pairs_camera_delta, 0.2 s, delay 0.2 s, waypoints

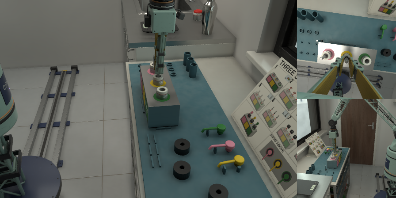R 41 -131 1075, -2 81 59, 12 59 -80, 22. Base. Camera 716, 0 -81 -58

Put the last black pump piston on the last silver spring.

position x=+2 y=-31 z=-11 grip=+3 | base forward=+0 left=+1 turn_left=+0.0
